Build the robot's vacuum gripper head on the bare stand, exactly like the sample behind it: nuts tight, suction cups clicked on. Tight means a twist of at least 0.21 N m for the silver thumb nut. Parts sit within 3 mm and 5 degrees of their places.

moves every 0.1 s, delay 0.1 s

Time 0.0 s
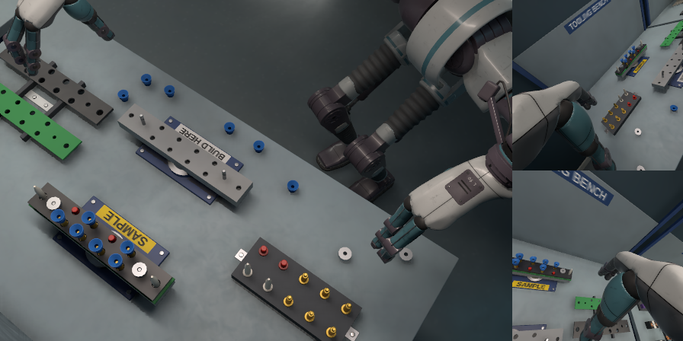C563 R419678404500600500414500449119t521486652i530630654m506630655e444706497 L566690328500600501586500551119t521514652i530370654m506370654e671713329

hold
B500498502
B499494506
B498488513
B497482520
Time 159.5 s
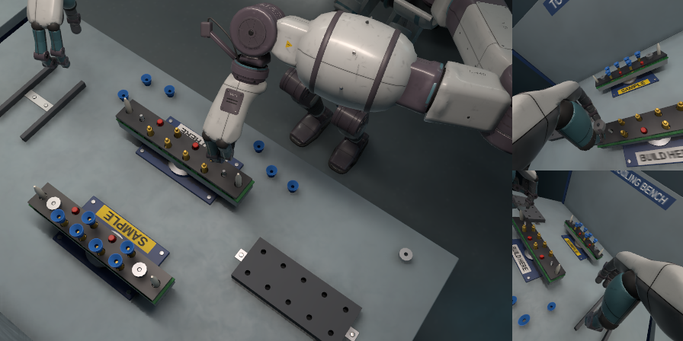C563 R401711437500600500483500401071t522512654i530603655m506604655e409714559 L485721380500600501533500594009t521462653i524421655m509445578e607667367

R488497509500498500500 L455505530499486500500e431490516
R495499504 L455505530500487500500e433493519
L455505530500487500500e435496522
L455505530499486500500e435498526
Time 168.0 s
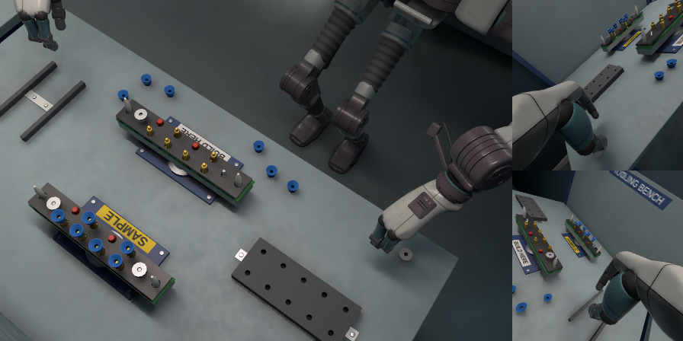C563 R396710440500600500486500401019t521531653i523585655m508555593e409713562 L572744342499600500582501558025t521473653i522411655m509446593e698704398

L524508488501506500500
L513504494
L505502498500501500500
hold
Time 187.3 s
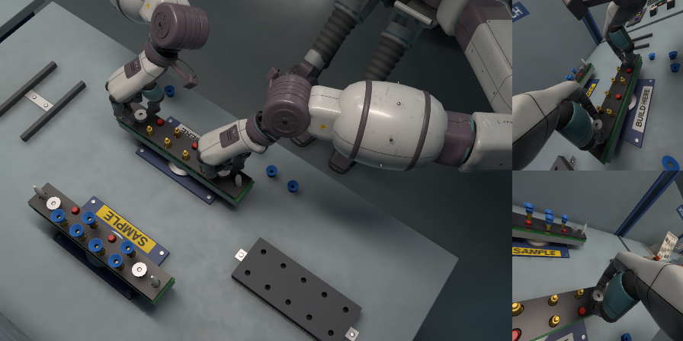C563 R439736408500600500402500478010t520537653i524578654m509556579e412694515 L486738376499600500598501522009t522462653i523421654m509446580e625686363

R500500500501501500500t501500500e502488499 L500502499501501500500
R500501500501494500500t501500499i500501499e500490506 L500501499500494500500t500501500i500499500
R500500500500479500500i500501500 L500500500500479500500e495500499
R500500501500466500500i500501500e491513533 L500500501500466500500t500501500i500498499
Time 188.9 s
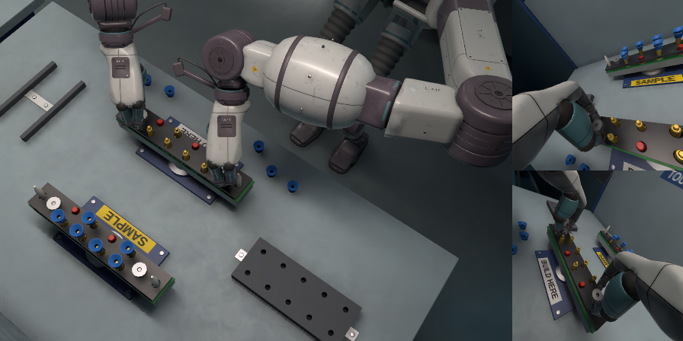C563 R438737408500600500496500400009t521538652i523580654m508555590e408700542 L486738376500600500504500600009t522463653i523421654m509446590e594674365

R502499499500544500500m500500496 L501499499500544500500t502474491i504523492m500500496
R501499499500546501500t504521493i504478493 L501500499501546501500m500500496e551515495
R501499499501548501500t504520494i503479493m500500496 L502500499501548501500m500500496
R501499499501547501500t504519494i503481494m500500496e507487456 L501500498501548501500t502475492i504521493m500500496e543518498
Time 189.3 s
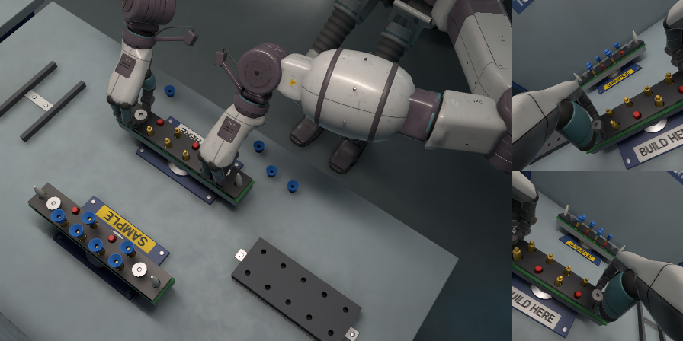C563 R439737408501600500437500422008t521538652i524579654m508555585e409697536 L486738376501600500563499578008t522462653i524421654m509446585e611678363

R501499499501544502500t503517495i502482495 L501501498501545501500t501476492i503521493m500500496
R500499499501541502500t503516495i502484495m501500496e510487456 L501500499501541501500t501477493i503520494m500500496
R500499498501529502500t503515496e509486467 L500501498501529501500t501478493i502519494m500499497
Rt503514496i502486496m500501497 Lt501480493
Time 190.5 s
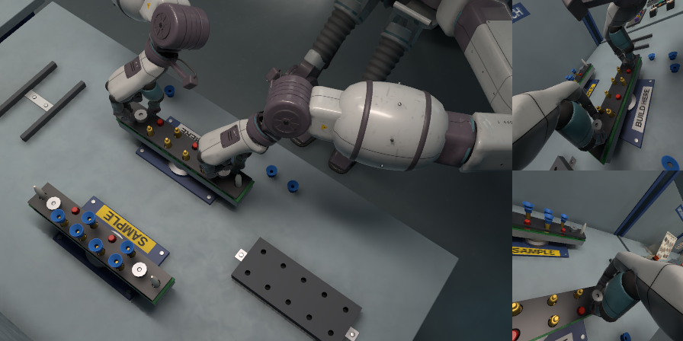C563 R439736408500600500402500479012t521535653i523579655m509556578e413689516 L486738376499600500598501521011t523464653i523419654m509444579e626686363

R500500499500490500500e498492511 L500501499500490500500t499500500i500499500
R500500499500474500500t501499500i500502500e493506525 L500501499500474501500t500501500e493499499
R500500501500463499500 L500500500500463500500t500501500i500499500
R499501502500458499500 L498499502500458500500e474488500
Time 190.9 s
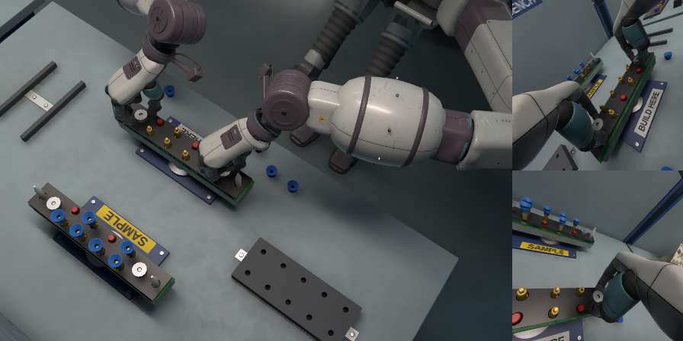C563 R439736407499600501410500457014t521534653i523581655m509556578e412687520 L486738375499600501590500543013t523465653i523418655m509444579e625685363

R499500501499455499500m500499504 L498499502499455500500
R500500501499454499500t500499500i500501500m500499506e494515541 L499499501498454500500m500500501e457481503
R499500500499455499500m500499506 L499499500498455500500t499502500m500501506
R499500500499456499500t500503500i500497500m500500511e497511526 L499498500499456500500t499497500i500502500m500501514e451483506
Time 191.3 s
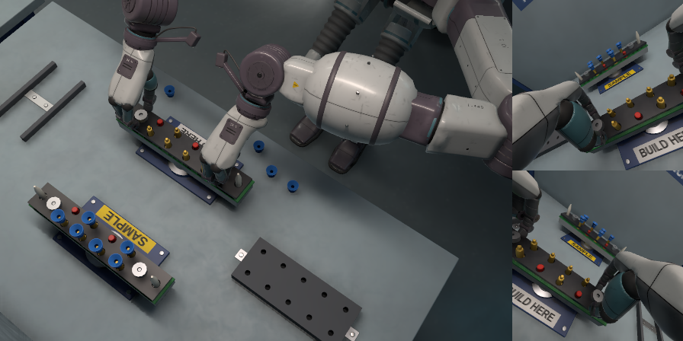C563 R439736408499600501453501412015t521534653i523582655m509555583e409693535 L486738376499600501547499588014t523465653i523418654m509444579e612681363

R499501500499458498500i500497500m500500509 L499499501499458499500t499500500i500503500
R499500500499464498500t501512497i501489497m500500504 L499498501499464499500e458491507
R499500500499478498500t502520494i503480494m500500496 L499500501499478498500t500498500i500501500e474489506
R501500500499495499500t502521494i504478493m500500496 L500500500499495498500t501487497i502510497m500500498
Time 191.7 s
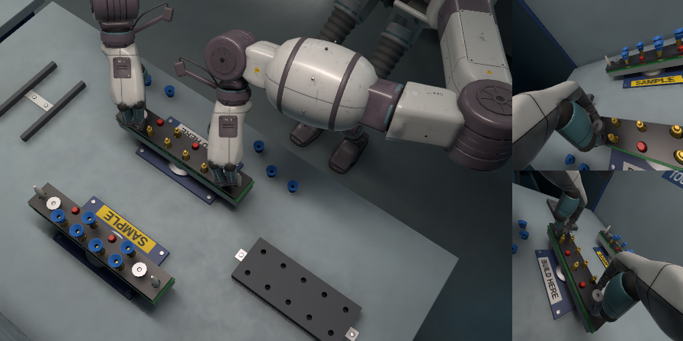C563 R439736408499600500506500400010t522537653i523580654m509554591e408697542 L486738376499600501494499600013t522465653i523420655m509446593e595676365

R501500500500516499500t502521493m500500496 L501499500499516499500t502477494i503520494m500501496e515496499
R502500500500532500500t502516495i503484495m500500496 L501499500500532500500t502475492i503522492
R502499500500541500500t503517495i502482494 L502499499500541500500t502477493m500500496e544508494
R501500499500544501500t505519495i502480494m500500496 L501500499500545500500t501479494i503520494m500500496
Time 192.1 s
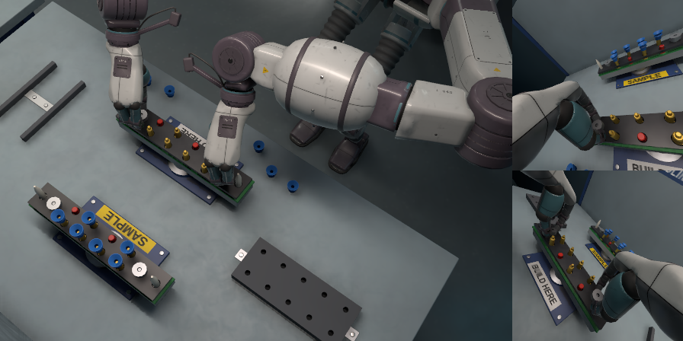C563 R439737408500600500479500402009t519538652i524579654m509555585e408697542 L486738376500600500521500598008t522462653i523421654m509446589e599675365

R500499500500546501500t505520494i502480493m500500496 L501500499500547500500t501481494i503518495m500500496e549513496
R500499499501548501500i503481494 L501500499501548500500i503517495m500500496
R500499499501547501500t505519494i503482494m500501497 L501501499501547501500t500483495i503516495m500500496
R500499499501543502500t505518495i502483495m500501498 L501501498502544501500t500486496i502514496m500500496e531518499
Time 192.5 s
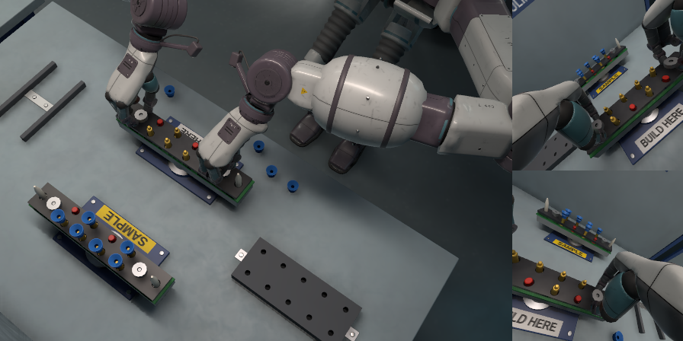C563 R439737408501600500423501437009t519537652i524578654m509555581e409693532 L486738376501600499578499563008t523462653i524421654m509446584e616679363

R500499499501539502500i502485495m500501498e510485459 L501501499502539501500t499488497i501512497m500500496
R500499499501527502500t506518495e509481471 L500501499501527501500t499489497i501511497m500499497
R500499499502513501500t505514496i502488496e506483484 L500501499501513501500t499491498i501509498
R499499499501504501500t502506499i501496499 Lt500496499i501504499m500500501
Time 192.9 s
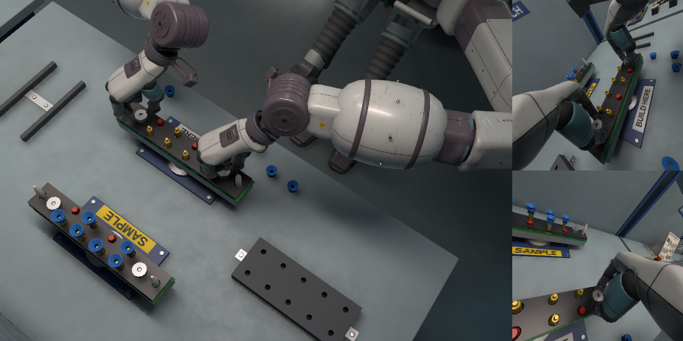C563 R439737408500600499402500478010t519537652i523578654m509556579e413688517 L486738376500600500598500521009t523462653i523421654m509445580e625685363

R499499500501502500500t500499500i500500501m500500501 L500501499501502500500t500500499i501500500
Ri500501500 L500501499t500501500i500499500
L500501499500500500500
R500500499500487500500t500500499i499501499 L500501500500487500500t500501500i500499500e498502499
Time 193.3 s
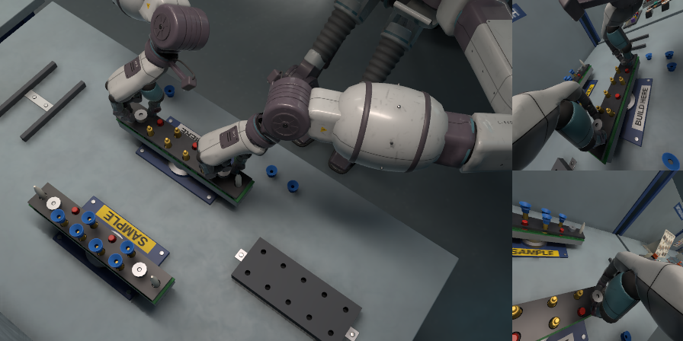C563 R439736408500600500402500481013t519535653i524580655m509556579e414686515 L486738376500600500598500519011t523464653i524419655m509446581e626686363

R500500500500471500500 L500500500500471501500t500502500i500498500
R499500501500461500500i500501500e491506539 L499500501500461501500
R499501502500457500500 L499499502500457500500i499498500
R499501501499455499500e492512545 L499499501499455500500e465483501
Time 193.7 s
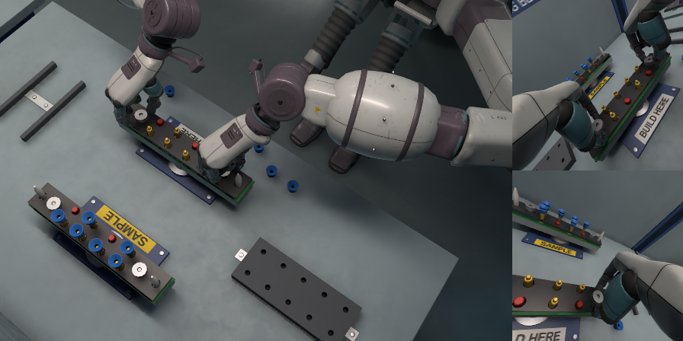C563 R439736408499600501418500443014t519534652i523581654m509556580e411687524 L486738376499600501582500557014t523466653i524418655m509446581e623685362

R500501500499454499500t501499501m500499503e494509542 L499499500499454500500
R500500501499455498500t502498501i499502500m500499513 L499499501499455500500t499500500m500500511
R500500501499457498500t503502501i500499501e497509525 L499499501499457499500t498496500i500504500m500500512e450484506
R499500500499459498500t502504501i500502501 L499500500499459498500t499496500
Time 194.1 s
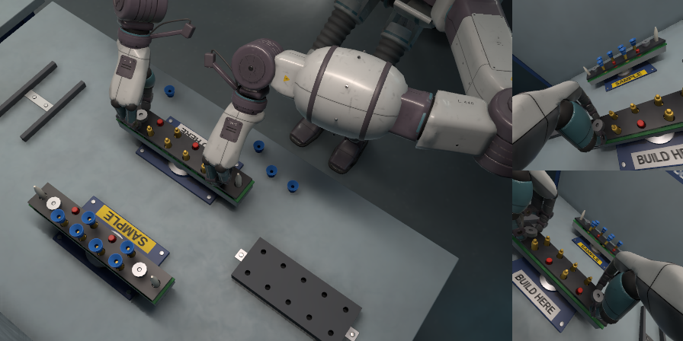C563 R439736408499600502469501405015t520533653i523583654m509554587e409691539 L486738376498600502532499595014t522466653i523417655m509446586e608679363

R499500499499466498500 L499499500499466498500i500505500
R499501499499480498500t501504499i501495499 L500500500499480499500t501496499i501504499
R500500500499500499500t501514496i502483496m500500497 L500499500499500499500t502488496i502512496m500500497e495497502
R501500500500520500500t502522493i504475493m500499496e501491501 L501499500499520499500t502481494i503518494m500501496e519498498
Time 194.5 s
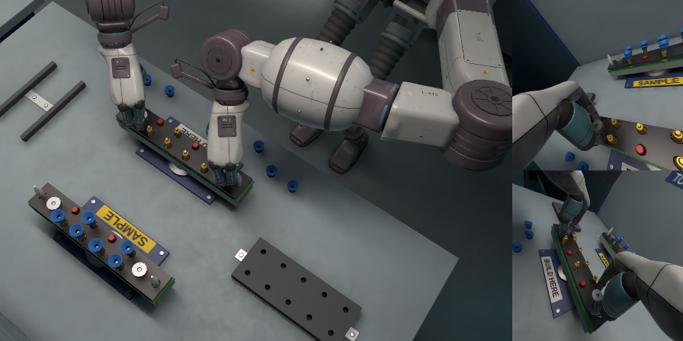C563 R438736408499600500507500400011t522537653i524581655m509555592e408694543 L486738376499600501494499600010t521463653i523420655m509446592e594677365

R502500500500534500500i503479493e501492495 L501499500500534499500t502483495i503516495
R501500500500542500500t503519494i503481494m500500496 L501499500500542500500t502481495i503517495m500500496
R501500500500545500500t504516495i502484495m500500496 L501500499500545500500t502481494m500500496e548513495
R501500500500546501500t504514496i502486496m500500496 L501500499500546500500i502518494m500500496
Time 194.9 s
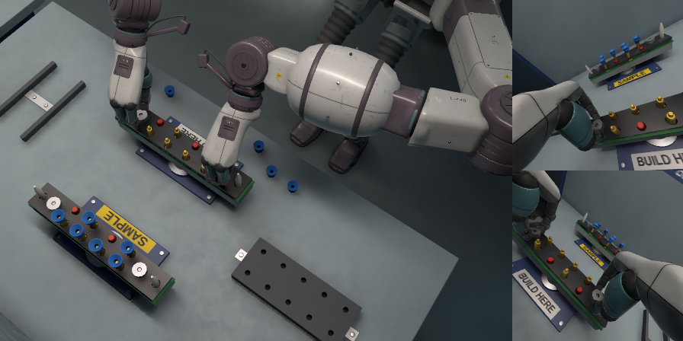C563 R439737408501600500459500409008t520538653i524578655m509554587e409692541 L486738376501600500542500591008t522462653i524421654m509446587e605678363

R501500499501546502500t503512497i501488497m500500496e506485460 L501500499501546500500t502482495i502517495m500500496e544510499
R501499499501545501500i501489497m500500496 L500501499501545501500e538510500
R500499499501542501500t503511497i501490497m500500496 L500501499502542501500t501484495i502516495m500500496
R500500499501538502500i501491497m500500496 L500501499502538501500m500500496
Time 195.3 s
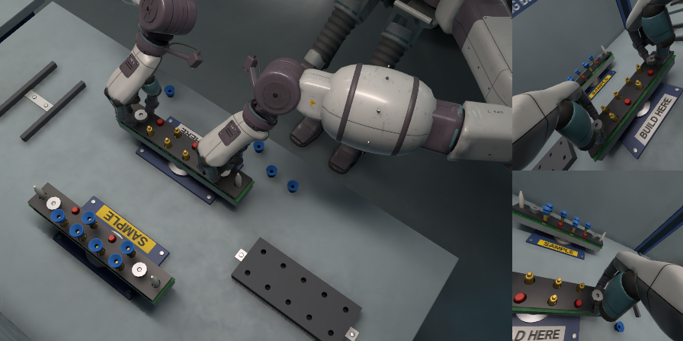C563 R439736408501600499412501452009t520538653i524578655m509554582e411687527 L486738376501600499588500547008t522462653i523421654m509446583e621682363

R500500499502525502500t503510498i501492498m500501497 L500501499502524501500t501485496i502515496m500499497
Re503498484 L500500499501510501500i502514496e506502500
Rt504513497i501490497m500501499 Lm500498499
Ri501490497
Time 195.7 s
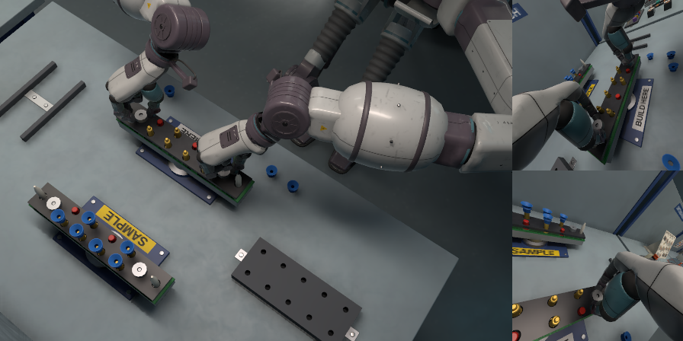C563 R439737408500600500402500480010t520537653i524578655m509555579e413685516 L486738376499600500598501520009t522462653i523421654m509445579e625686363

R500500499500500500500t504511497i501491497 Lt501486496i502513496
R500499499i501492498
L500501500
Rt503513497i501490498 L500502500
Ri501490497
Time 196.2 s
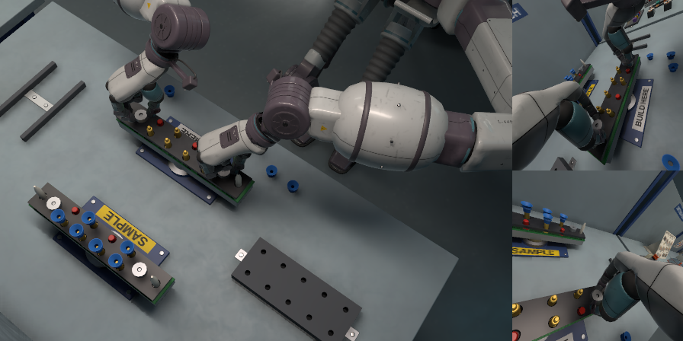C563 R439737408500600500402500479010t521537653i523578654m509556579e414685516 L486738376499600500598501520009t522462653i523421654m509444579e626685363

Rt504512497
Rt503511497i501491497
Rt504510498i501492498 Lt501485496i502514496
Rt502506499i501496499 Lt500492498i501508498
R499499499500501500500t500501500i500499500 L500501499500501500500t500499500i500501500
Rt500499500i500501500 Lt500501500i500499500
R500500499500502500500 L500502499500501500500
R500500499500494500500t501500500i500501500 L500502500500494500500t500501500i500499500
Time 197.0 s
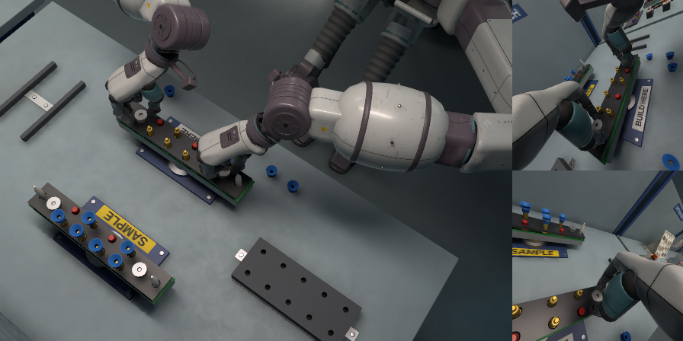C563 R439736408500600500402500480012t520535653i523579655m509556578e414685515 L486738376499600500598501519012t522463653i523419654m509444579e626686363

R500500499500479500500t501500500i500501500e495500521 L500501500500479500500t500501500i500499500e492509497
R499500501500466500500t501498500i500502500 L499501501500466500500i500499500
R499500501500459499500e490508543 L499500501500459500500t500501500
R499500501499456499500t500498499 L498500501499456500500t501502500e468491499
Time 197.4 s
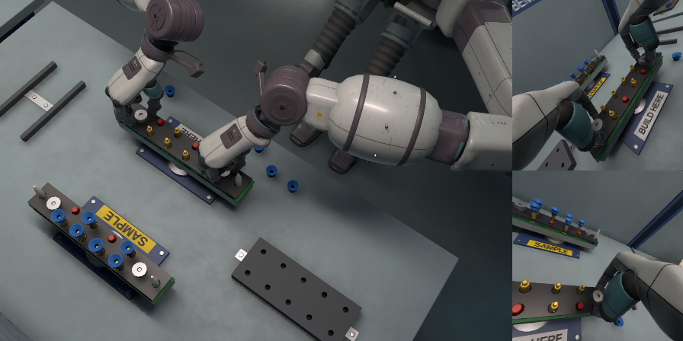C563 R439736408499600501414500449014t521534653i523581655m509556578e412686522 L486738376500600501586500550013t521464653i523418654m509444579e623688362

R500500501499454499500 L499500501499454500500
R500501501499454499500m500500502e496508538 L499500500499454500500e456488502
R499501500499456498500t500503500i500498500m500499514 L499499500498456500500t500498500m499502514
R500500500499458498500i500496501 L499499500498458499500t500496500i500503500e453484506
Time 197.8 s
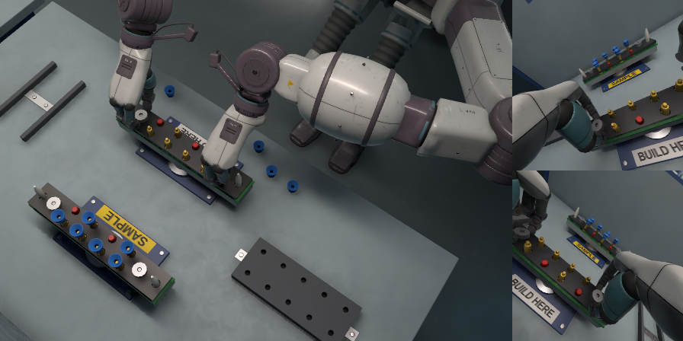C563 R439736408498600501462500408016t521533653i523582655m509555580e409689538 L486738376499600502539499592015t522466653i523418654m509444579e610684362

R499500499499461498500t500503501i500501500 L499499501499461499500e455476510
R499500500499473498500t500503501i500501500 L499498500499473499500t500501500e467477510
Rt500505499i501492498 Lt501492498i501506498m500499500
R501500500500510499500t501512496i502483496m500500496 L500499500499510499500t502482495i502516495m500500496
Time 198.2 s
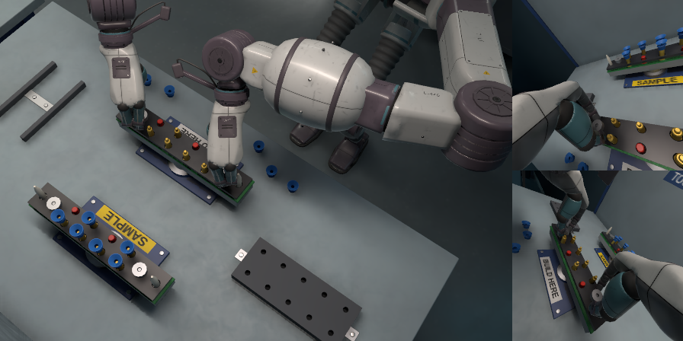C563 R438736408499600500507500400012t522536654i523582655m509555592e409693543 L486738376499600501494499600012t521465653i523419655m508446592e594677365

R502500500500529500500t502517494i504478493 L501500500500528499500t502478494i503520494
R502500500500540501500t502515495i503481494 L502500500500539499500t501483495i502516495m500500496
R502500500500544501500t502516496i503482495m500500496 L502500499500543500500t501480494i503518495m500500496
R501500500500546501500m500500496 L502500499500546500500t501479493i503520493m500500496
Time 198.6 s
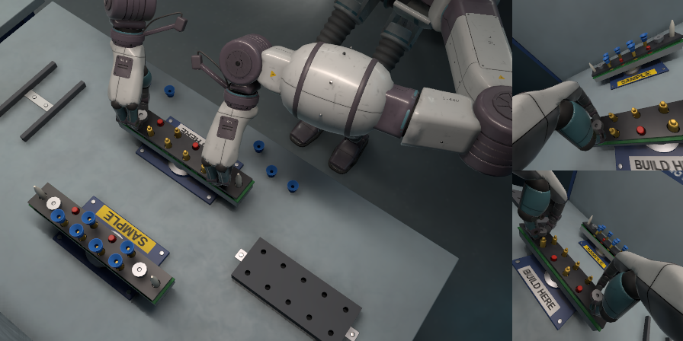C563 R439737408500600500466500406009t521537652i524578654m509555588e409691542 L486738376501600500534499594008t522462653i523421654m508446588e602678364

R501500500500547501500i503482495m500500496 L502500499501548501500m500500496e547519497
R501500500501547501500t503514496i502484495m500500496 L501501498501548501500t501481494i503519494m500500496
R501500499501545501500t503512497i502486496m500500496e510487453 L501501498501545501500i503518494m500500496e533516499
R501500499501542501500t502510497i501488496m500500496 L501501498501541501500
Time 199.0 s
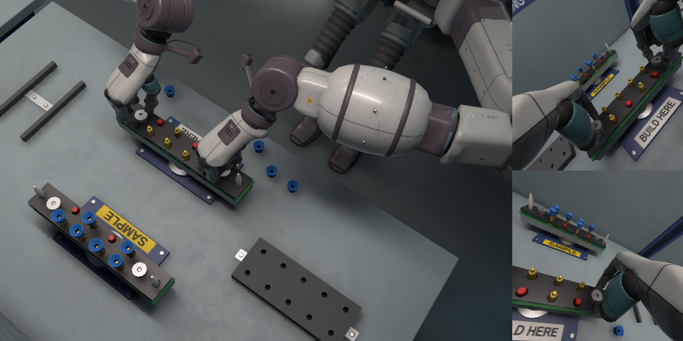C563 R439737408501600499415500447009t521537653i524578655m509555583e410687529 L486738376501600500585499552008t523462653i523421654m508446583e619685362

R501499499501531501500t502509498i501489497m500500497 L501501498501531501500t500482494i503517495m500499497
R501499498502517501500t502508498i501491497 L500501498501516501500t500483495i503516495
Rt502504499i501496499 L500501498501506501500t499492498i501508498m500500499
R500499499501502501500t501500500i501500500m500500501 L500501499501502500500t500499500i499500500m500501502
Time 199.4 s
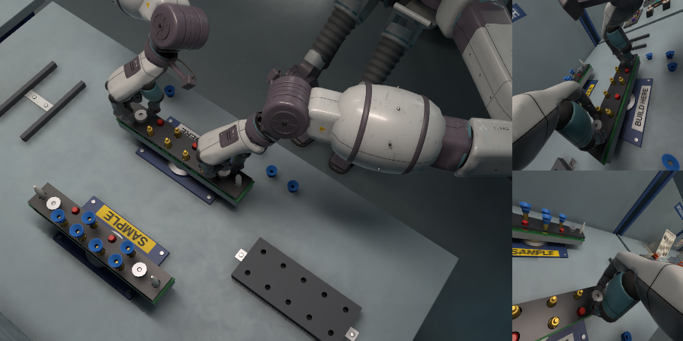C563 R439737408500600500402500481010t520536653i523578655m509555580e413685516 L486738376500600500598500519009t523462653i524421654m508445580e625690362

R500500499500502501500 L500501499501502500500t499500500i499499500m500501502
Rt501500500i500501500e501495498 Lt500501500e500497500
R500500499500491500500t501500500m500500501 L500501499500491500500i500499500
R500500500501476500500t501499500i500502500 L500501499500475500500
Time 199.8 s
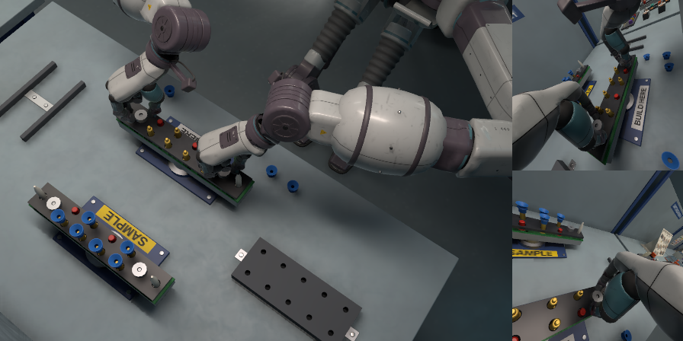C563 R439736408500600500402500482013t520534653i524580655m509555581e414684515 L486738376500600501598500518011t524464653i523419654m508446581e625690362

R499501501500465499500t501498500i500503500e491506536 L500501500500464501500e488496499
R499500501500458499500t500498500i500502500 L499500501499458501500
R499500501499455499500t500499500i499502500m500500502 L499500501499455500500
R499501501499454499500m500499506e493511543 L498500501499454500500e460484501
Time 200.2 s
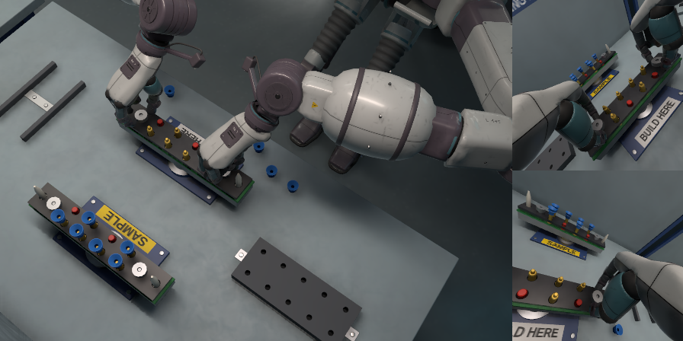C563 R439736408499600502424500435015t521533653i524582655m509555581e411686527 L486738376499600501577500564012t523464653i523418654m508446581e621688362

R499501501499455499500m500500507e495506538 L498499501499455500500t500500499
R499500501499456498500t500503500i500497500m499500510 L499499501499456499500t500492498i501506499m500500510
R500500500499458498500t500505500i500495500e498512520 L499499500499458499500t500482495i502516495m500500507e451489506
R499501499499463498500 L499500500499463499500t502473491i504525491m500499502e458483508
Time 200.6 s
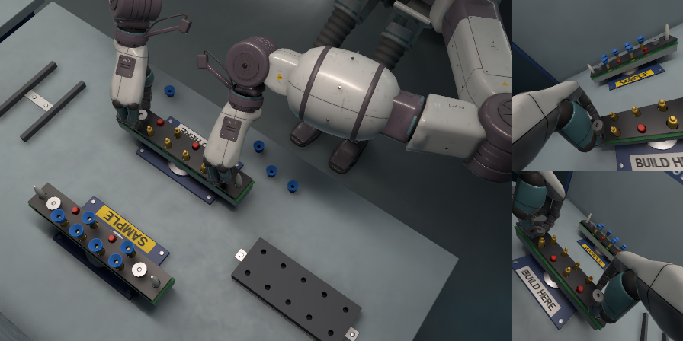C563 R439736408499600501477501403014t521534653i523582655m509554591e409690541 L486738376499600502523499597009t522463652i524420654m509446586e605682362

R499501499499476498500t500502499i500497499m500500501 L499499500498476499500t503475492m500500496e473479508
R500500500499493499500t501508498i502491497m500500497 L500499500499493498500i504522493e489482506
R500500500500515500500t501514496i503485496m500499496 L501499499499514499500t505475492m500500496
R501500500500531500500t501517495i503482495 L501500499500531499500m500500496
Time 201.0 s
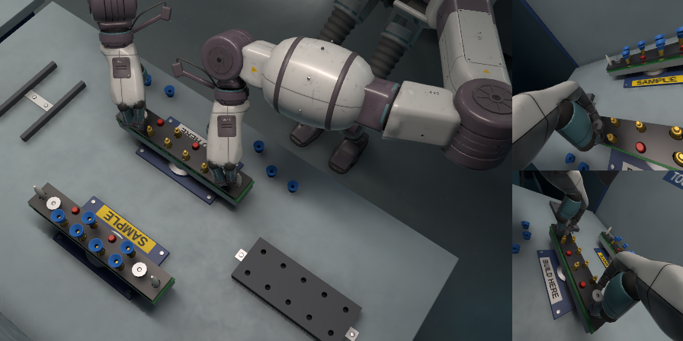C563 R439736408499600500502500400010t522536653i523580654m508554592e409692543 L486738376500600501499499600007t520461652i524421654m509446584e594676365

R501500500500540500500t502520494i503479493m500500496 L501500499500540500500t505476492
R500500500500544500500i502481493m501500496 L500501499500544500500t504478493i502519493m500499497
R500500500500546501500i503480494m501500496 L500501499500546500500t504480494i502518494
R500500500500547501500t505518495i503482494m500500496 L500501499501547500500i502517495m500499498
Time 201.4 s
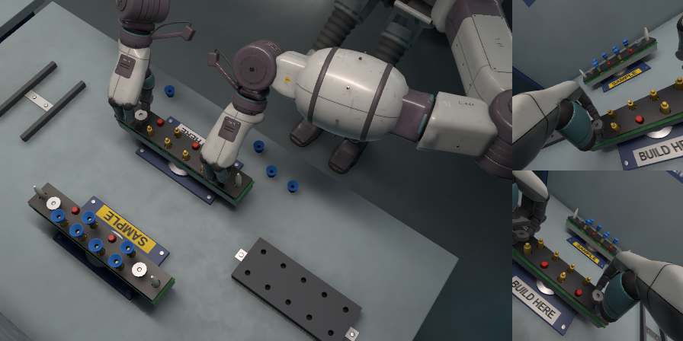C563 R439737408501600500447501415008t520538652i524578654m509554587e409689539 L486738376501600500553500585008t522461652i524421654m509445580e608680363

R500499500501546501500m500500496e508486457 L500501499501546501500t502481494m500499499e538518499
R500499499501543501500t505517496i501483495m500500496 L500502499501543501500t502481494i502516495
R500499499501540502500t505516496i501485496m500500496 L500502499502541501500t502482494
R500499499502529502500m500501497e509492466 L499502499502529501500
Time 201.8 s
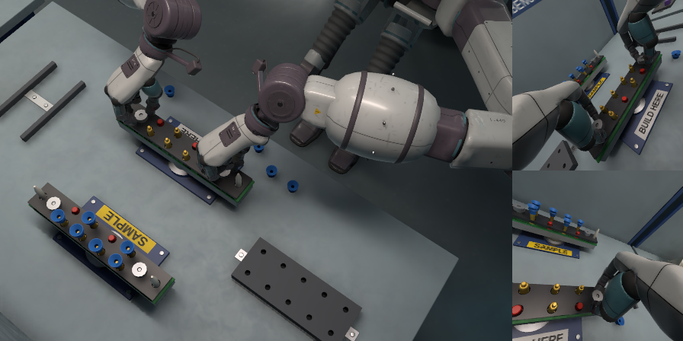C563 R439737408501600499407501463008t520537653i524578654m509554582e412685524 L486738376501600499593500536008t523461652i523421654m509444579e623686362

Rt505514496i502487496 L499502500501513501500
R499499500501504501500t505512497i501489497m500502499 L499501500501503501500
Rt506511497i501491497m500501499 Lt501480494i503517495
Rt504510498
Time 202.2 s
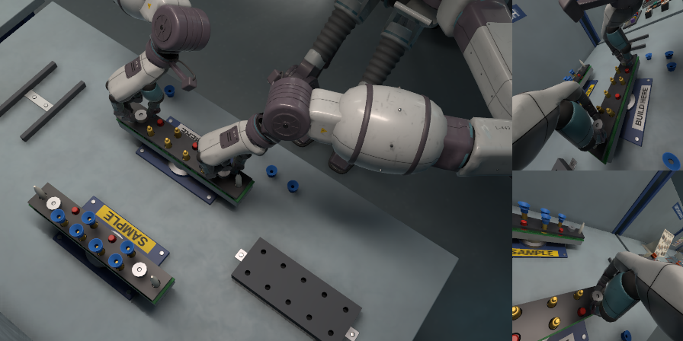C563 R439736408500600500402500482010t521537653i524578655m509555579e414684515 L486738376499600500598501518009t524461652i523421654m509444579e625689362

Rt504509498i501493498 Lt501481494i503516495
Rt501504499i500497499 L499502501500501500500t500492498i501507498
Rt500501500i500500501 Lt500501500i499500500
R500500500500501500500t500499500i500501500 L499502500500501500500i499499500
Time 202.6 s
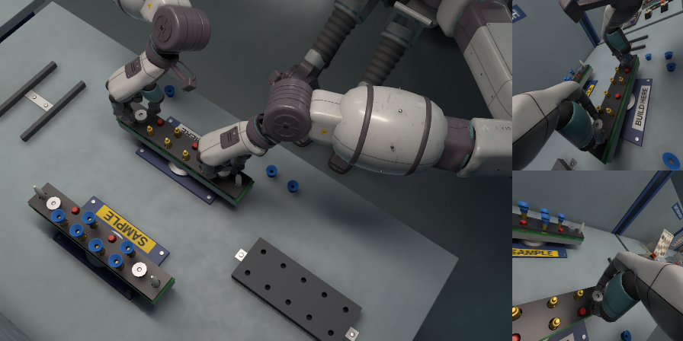C563 R439736408500600500402500482011t521536653i523579655m509556579e414683515 L486738376499600500598501518009t523462653i524421654m509444579e626690362

Lt500501500i500499500
R500501500500490500500t500499500 L500501500500490500500i500499500
R500501500500474500500t501498500i500502500 L500501500500474500500
R499500501500463499500t500498500i499502500e491506538 L499500501500463500500
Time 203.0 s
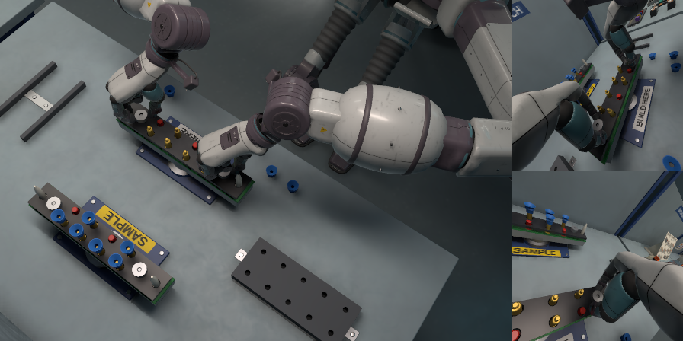C563 R439736407499600500404500473013t521534653i523581655m509556579e414684516 L486738375499600501596501527012t523464653i523419654m509444579e625689362

R499500501500458499500i500502500 L499500502500458500500
R499500501499455499500e492511545 L499500501499455500500
R500501500499454499500i500501500m500499505e493510542 L499499500499454500500t502498499
R499500501499455499500m500500507 L499499501499454500500
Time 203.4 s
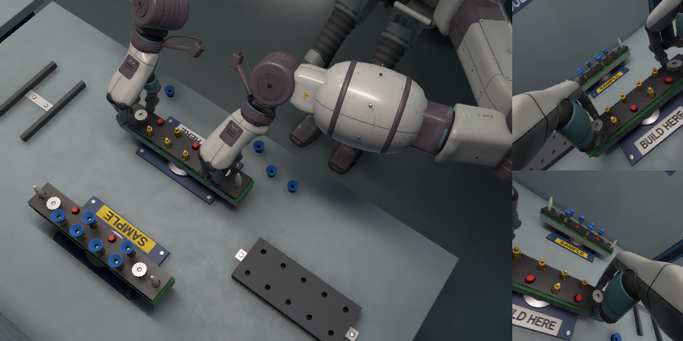C563 R439736408499600501437500423016t521533653i523583655m509556579e410687532 L486738376499600502564499577013t523464653i523419654m509444579e617685362

R499500501499457498500t501504500i500497500m500499514e497508528 L499499501499456500500t499502501i500501501m500502514
R499501500499458498500t500505500i500495500 L499500500498458499500t498503501i500499501
R499500499499464498500t501502500i500499500 L499500500499464498500t499493499i501507498m500501510e459482508
R499501500499478498500t501506498i501493498m499500500 L499500500499478498500t501481494i503518494m500499499e473481508
